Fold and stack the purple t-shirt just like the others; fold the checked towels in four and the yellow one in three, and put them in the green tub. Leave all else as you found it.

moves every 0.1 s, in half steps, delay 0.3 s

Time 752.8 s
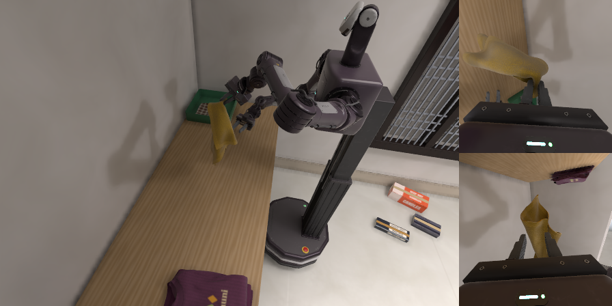C544 R519716520444496417583502444038e629685576 L501643485437571531437429531010e555592390

R500510489485504511500 L517470508500516500500
R498512486486504508500 L520472511501514502500
R497512484487504510497 L522472514498514501500
R500512480485504511500 L523472516498514501500
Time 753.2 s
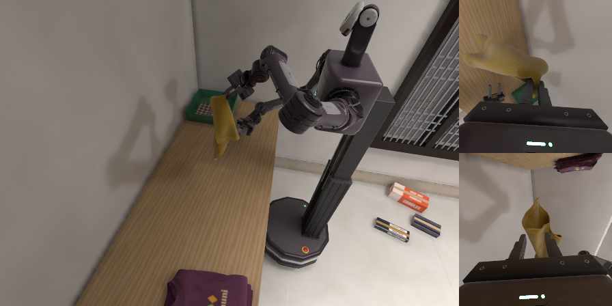C544 R519719519442482420581501441038e625687572 L504636486441571539440429539010e557591387

R498512477485504511496 L523472518500514500500
R497512473487504510500 L523474518500516500500
R497512473486504508500 L523474518500516500500
R497510473488504508500 L523478518500512500500
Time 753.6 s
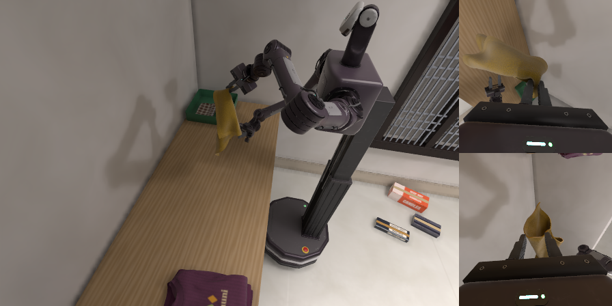C544 R518722515442469425579501439038e619688567 L508631490445571544445429545010e558590387

R498508477490502507500 L521482517500510500500
R500506485492502506500 L517486512500508500500
R500502491495502504500 L512492508500506500500
R502500495
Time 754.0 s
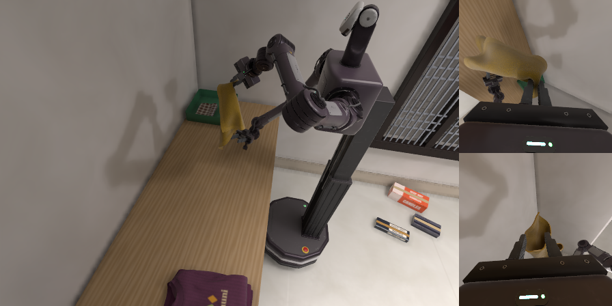C544 R517725509442458430577500436034e610688560 L513626494450571550450429550010e558588388

hold
L503498501
hold
hold
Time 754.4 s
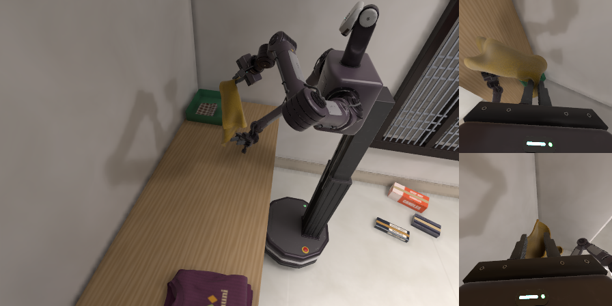C544 R517726507443455432577500436034e608688558 L514624495452571552451430552010e558588388

hold
hold
R503498501
hold
